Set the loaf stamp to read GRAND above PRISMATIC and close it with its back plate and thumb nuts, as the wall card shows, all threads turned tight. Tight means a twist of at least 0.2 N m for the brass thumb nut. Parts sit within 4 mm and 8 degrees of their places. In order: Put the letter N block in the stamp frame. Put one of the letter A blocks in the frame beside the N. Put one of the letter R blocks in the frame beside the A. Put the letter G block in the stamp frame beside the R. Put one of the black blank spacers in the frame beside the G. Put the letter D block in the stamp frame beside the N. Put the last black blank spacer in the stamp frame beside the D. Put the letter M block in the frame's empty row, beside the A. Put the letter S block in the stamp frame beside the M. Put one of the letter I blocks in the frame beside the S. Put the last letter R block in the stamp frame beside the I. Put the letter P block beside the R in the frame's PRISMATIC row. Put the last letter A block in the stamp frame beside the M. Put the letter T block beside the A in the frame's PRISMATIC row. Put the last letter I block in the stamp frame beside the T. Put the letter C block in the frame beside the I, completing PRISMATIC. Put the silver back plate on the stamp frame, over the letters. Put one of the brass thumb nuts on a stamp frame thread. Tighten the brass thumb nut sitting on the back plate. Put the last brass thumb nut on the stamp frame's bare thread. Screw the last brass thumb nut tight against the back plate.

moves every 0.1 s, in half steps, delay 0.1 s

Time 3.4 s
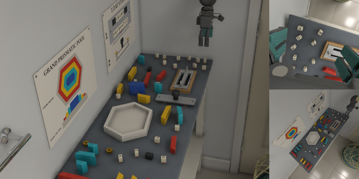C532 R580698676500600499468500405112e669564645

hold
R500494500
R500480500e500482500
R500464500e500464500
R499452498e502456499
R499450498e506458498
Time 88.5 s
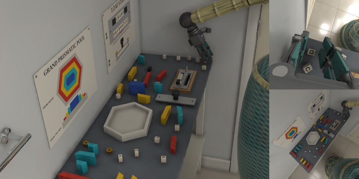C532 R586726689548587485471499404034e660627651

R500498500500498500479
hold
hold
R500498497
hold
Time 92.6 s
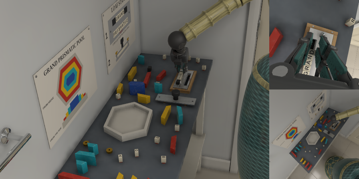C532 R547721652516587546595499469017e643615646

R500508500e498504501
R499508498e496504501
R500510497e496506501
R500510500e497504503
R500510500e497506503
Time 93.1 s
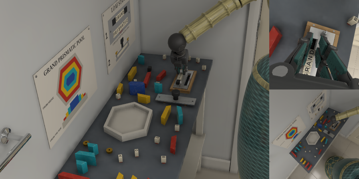C532 R547724652516587546595499469017e642616647

hold
hold
R500506500500500500500
hold
R500500500
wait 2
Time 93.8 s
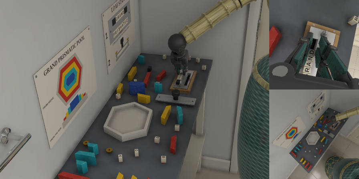C532 R547724652516587547595499469017e642617647

hold
R499500498500500500510
R499500498500500500507
hold
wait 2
R500494500
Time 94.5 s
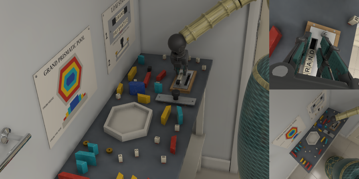C532 R547724652516587547595499469024e642616647

R500488500
R494468502
R484444509502500499510e502478490
R457438524506496498500e480478489
R429452540509494498500e449484486
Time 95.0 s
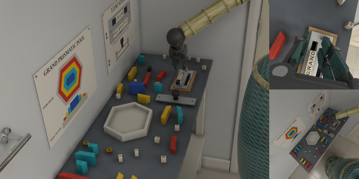C532 R544716653516587547595499469034e642613646

R407474557510494496500e420492484
R395490565513492497500e405504485
R390500566516490497500e400514486
R393506563514490498500e402522487
R413518552511492498500e419526489
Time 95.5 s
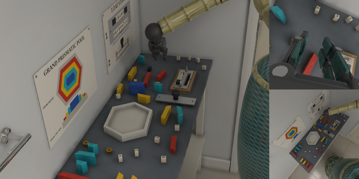C532 R518711670515581557597499476034e621613642

R436532537510492499500e438528493
R465532520e463524497
R485520507
R498508501
hold
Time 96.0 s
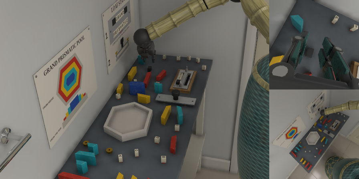C532 R506718677514578562598499479034e607619640

R500502500
hold
hold
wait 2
R502500499
hold
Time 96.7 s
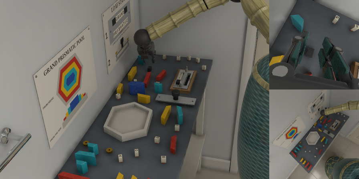C532 R506718677513577562598499480034e607619640

hold
hold
R500506500500502500500
R499514498500504500500
R500530497500506500500
R500542497e483522504
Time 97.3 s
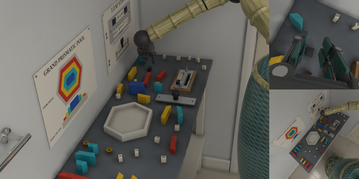C532 R506720677514577562597499478034e606620640

R499534498502502499500e488522505
R499520498
hold
hold
R502500499498500501478
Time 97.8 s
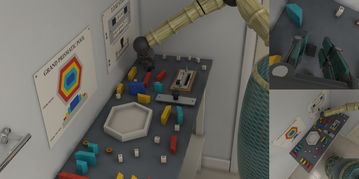C532 R506727677516577562597499476034e603624641

R500500500
R500500500500500500500
hold
hold
hold
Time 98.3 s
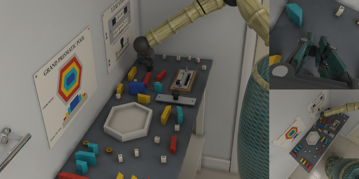C532 R507727676516577561597499476017e603624641

R500490500
R503476497
R518448490500502500500e527470498
R538424480e548454498
R572418464500504500500e575442498
R603432448500506500500e596444501
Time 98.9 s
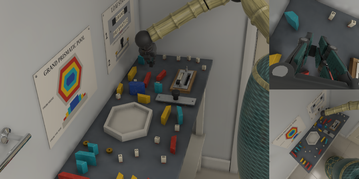C532 R510717675516577562597500476017e609617640

R620466440499508498500e599458504
R625500439499510498500e592476508
R612530446e573496511
R591542455499506496500e552508511
R557536471
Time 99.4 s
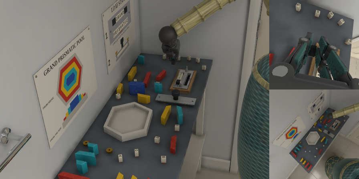C532 R540710659518577561596501471017e634608642

R525524486499504498500
R506512495
hold
hold
hold
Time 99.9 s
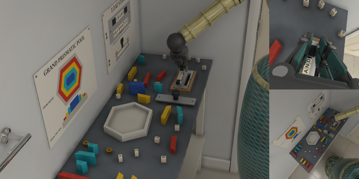C532 R548716656521577560595499469017e638610643

R502502499
R500506497
R500508497
R499508498
R499508498
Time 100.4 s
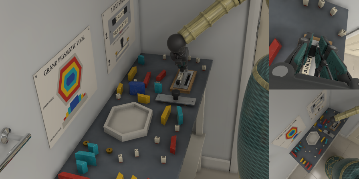C532 R549717655521577560595499468017e637610643

R499508498
R499510498
R499508496
R499508496
R499508496e497508505
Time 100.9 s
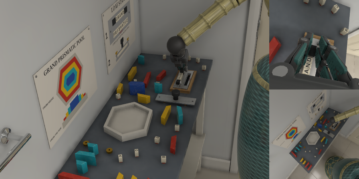C532 R548720655521577560595499469017e636611643

R500508497e497510505
R502510499
R500510500
R499508498
R500510500
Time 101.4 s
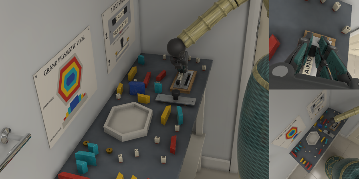C532 R548723655521577560595499469017e635612644

R500510500
R500506500
hold
hold
R500502500500500500510
R500502500500500500508
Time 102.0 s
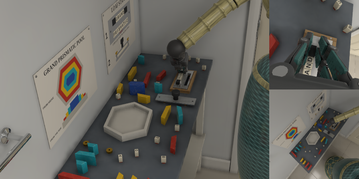C532 R548724655521577560595499468017e634613645

hold
hold
R499494498
R499486498
R501470504e516490497
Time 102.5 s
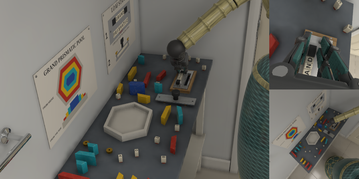C532 R548724655521577560595499468025e634613644

R502446514e530484495
R501440541496500501509e544486496
R500454574491498502500e554500504
R501472605490498504500e553516512
R503490625488496505500e546526516
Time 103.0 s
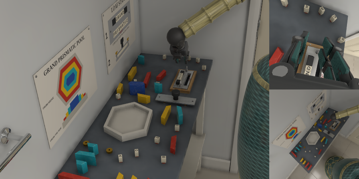C532 R548712664519579558595499469034e643611644

R504500629488496505500e536532517
R504502626490496504500e523536517
R501510611493496504500e512534516
R500524585493498504500e502532514
R501530552e496526511
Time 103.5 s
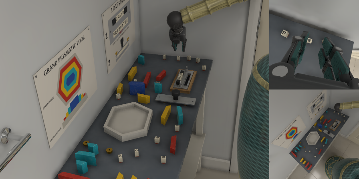C532 R549712697515586549596499472034e651619649

R498524523
R498512504501498502500
hold
hold
hold
